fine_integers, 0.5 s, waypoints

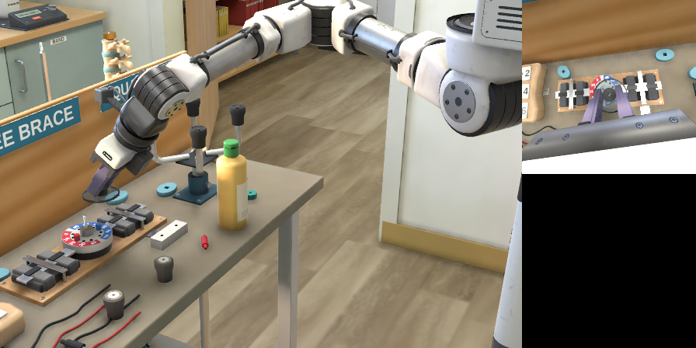R 795 252 130, 58 10 -80, 19 -98 1, 23. Base. Camera -46 991 641, 52 -75 -41, -82 -57 -1
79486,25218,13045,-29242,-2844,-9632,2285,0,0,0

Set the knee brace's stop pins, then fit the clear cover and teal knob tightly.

81267,27764,10438,-29240,-2782,-9665,1688,32,0,-1
